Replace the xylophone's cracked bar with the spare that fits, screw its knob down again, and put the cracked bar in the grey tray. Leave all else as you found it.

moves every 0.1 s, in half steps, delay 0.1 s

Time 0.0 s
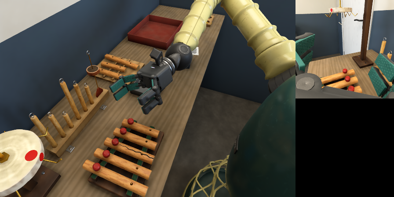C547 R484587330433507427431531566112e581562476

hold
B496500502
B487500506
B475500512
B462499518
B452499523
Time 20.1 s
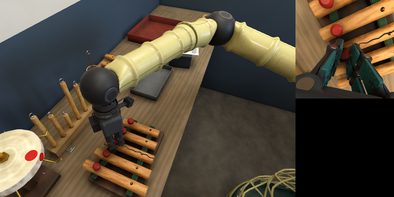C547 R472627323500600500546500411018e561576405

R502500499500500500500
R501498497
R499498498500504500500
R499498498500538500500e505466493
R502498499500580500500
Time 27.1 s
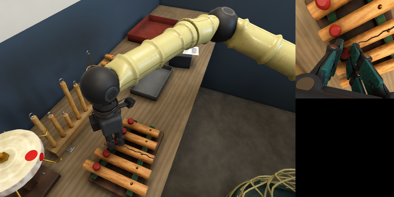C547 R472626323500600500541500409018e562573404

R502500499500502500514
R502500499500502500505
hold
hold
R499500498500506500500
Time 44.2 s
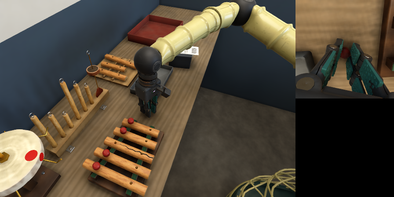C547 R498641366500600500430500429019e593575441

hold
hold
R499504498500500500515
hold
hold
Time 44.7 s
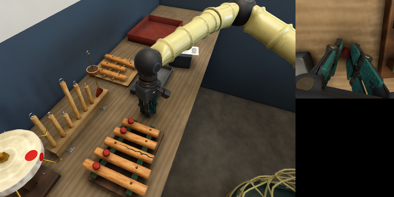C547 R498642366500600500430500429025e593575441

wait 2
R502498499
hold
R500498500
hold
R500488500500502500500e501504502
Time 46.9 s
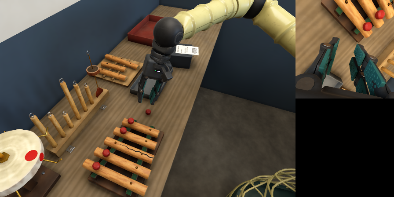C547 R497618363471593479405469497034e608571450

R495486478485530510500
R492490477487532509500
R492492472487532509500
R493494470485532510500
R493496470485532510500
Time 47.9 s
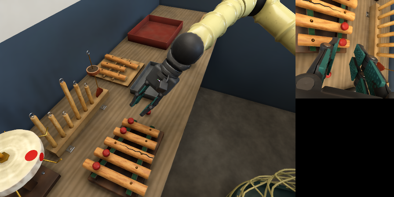C547 R492614348442580483429461559034e607568448

R491500466485532510500
R492500468485532510500
R492498468487532509500
R491498466487532509500
R490500467487532509500
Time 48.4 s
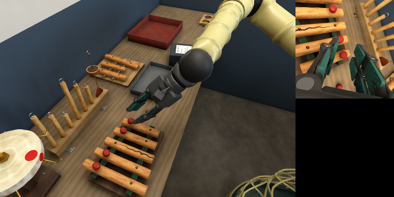C547 R490614339431572492454466582034e600567443

R490500469485532510500
R492500468485532510500
R492500468487532509500
R491500466487532509500e454502459
R491498466487534509500e453502457
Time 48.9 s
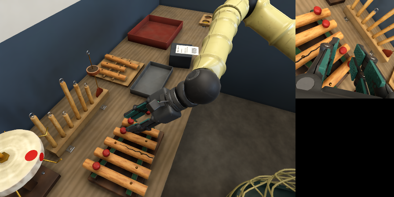C547 R487614330425566504484475596034e590565435

R492500468487532509500e454502456
R493502470488532511500
R491502471488532511500
R491502471487532509500
R493506474487532509500
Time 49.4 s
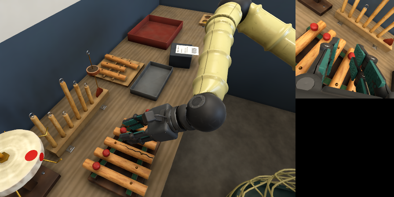C547 R485614322422560520516488598034e577566423

R496510479487532509500
R497512486489526508500
R499512494492518506500
R502510499495512503500
R500506500498506501500
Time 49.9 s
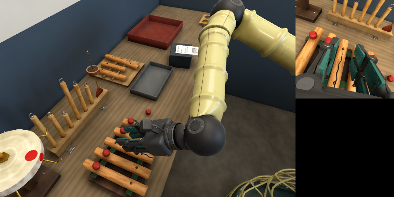C547 R484617318424557532538500592034e569568413

hold
hold
hold
R495514503
R488530506
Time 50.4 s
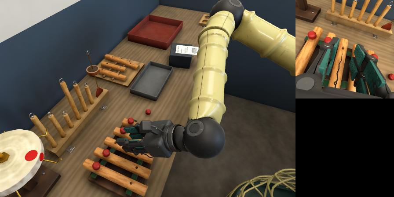C547 R484618318425557532540500592034e568568412

R488538506
R493536504
R497532499
R499528498
R500516500
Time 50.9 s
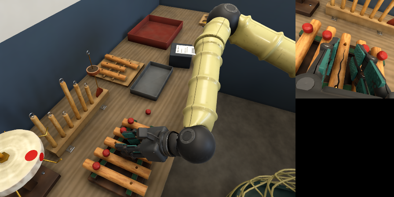C547 R482627319425557532540500592034e567573412

hold
hold
hold
R500500500500500500466
hold
hold
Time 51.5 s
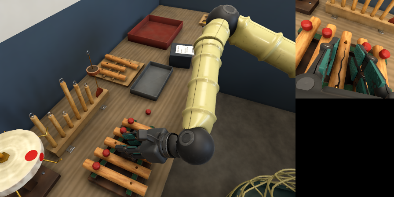C547 R482628319425557532540500592034e566574412

hold
hold
hold
R500484500
R500466500
R500450500502498499500e508480503
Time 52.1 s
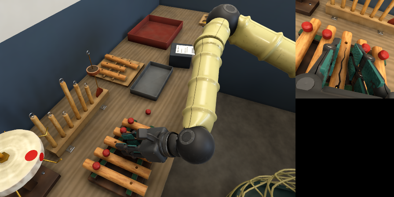C547 R482626319425557532540500592026e567573412

R500444504502494499500e515480512
R506448533499486498500
R514458565497476499500
R521476591498468501500
R522492602500466500500
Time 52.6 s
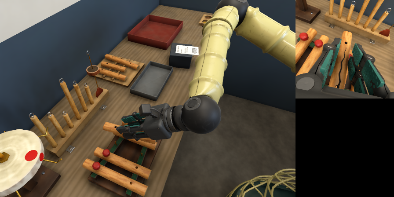C547 R484614329422558522527500596026e576569423

R523498603500466500500
R523498603500466500500
R522500603498464501500e629544595
R523500605498464501500e632544584
R523500605500466500500e627540569
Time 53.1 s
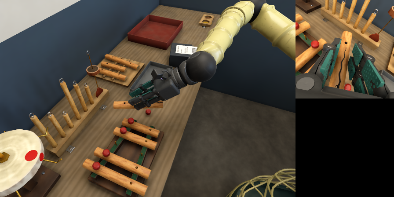C547 R490613357419558496496500600026e608577451

R522500603500466500500e623534558
R522500603500466500500
R522500603500466500500
R522498602500468500500
R519498596500470500500
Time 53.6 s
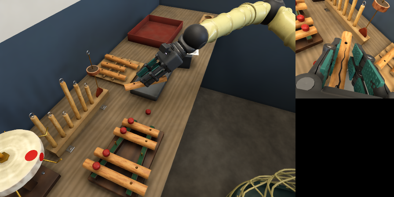C547 R496613385424558471465500594026e639585466

R520500594500470500500
R520506594500468500500
R517524579500470500500
R512552557502472499500e509536504
R505564531504478498500
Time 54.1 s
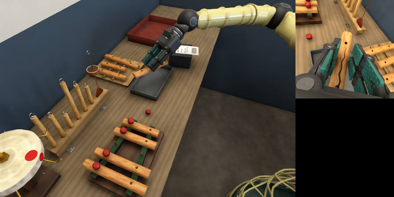C547 R501617409435558451440500580026e654593470

R501558511502486499500
R503536501502494499500
R501514497502498499500
hold
hold
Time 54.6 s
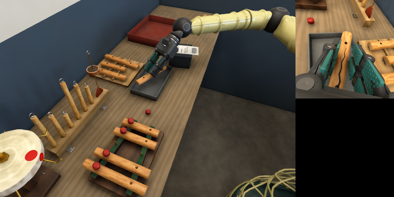C547 R501628412440559446433500574026e654598470

hold
hold
R501498497
hold
R501498497
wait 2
R501514502
R501532506
R501538506
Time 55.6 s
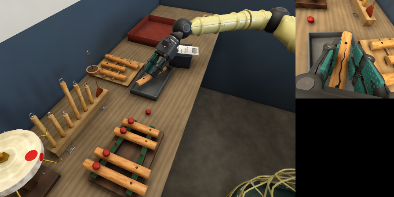C547 R502630412440559446433500574026e654598470

R501534502
R502524499
R501518497
hold
hold
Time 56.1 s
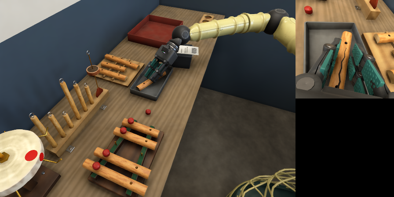C547 R502637413440559446433500574026e654600470

hold
R500498500499500498515
R500500500499500498508
hold
hold
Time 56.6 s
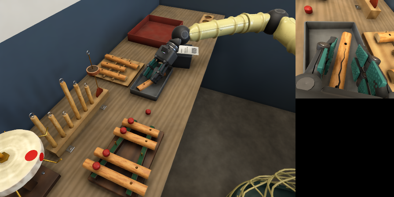C547 R502637413441559446433501574037e654600470

hold
hold
R501476497
R501452497501502502500
R500430500501512502500
R498422501500524500500
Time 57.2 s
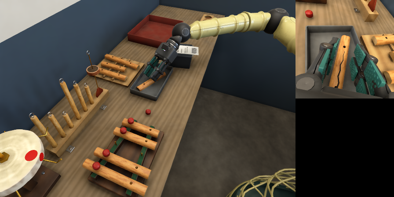C547 R502633413440559446433500575035e654599470

R491422500500532500500
R480432501501536502500
R461452503501538502500
R446470508500538500500
R431484511499538503500
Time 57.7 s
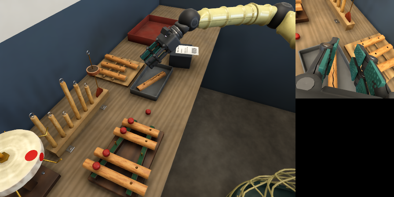C547 R497615414427559466458499591035e654592469

R422494514499538503500e434480485
R416498512501538502500
R413502511501540502500
R414500509501540502500
R415502511501538502500
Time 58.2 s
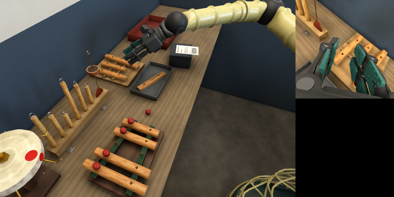C547 R476612418419558493491500600035e636585465

R418506511501538502500
R427512511501540502500e415494463
R446528508501538502500
R464542505501536502500
R484544504501528502500
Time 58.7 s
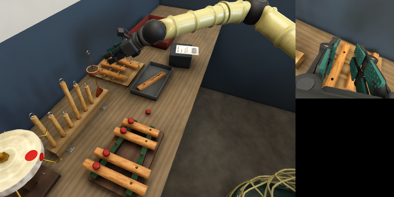C547 R457615421420556521526500597035e614581456

R496538500503520501500
R500522500
R499510498500504500500
hold
R502500499
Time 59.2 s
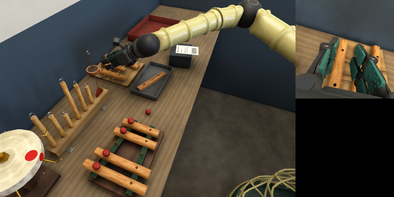C547 R454622421424555534541500591035e607583453

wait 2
R501500502
hold
R503500501
hold
R499498498
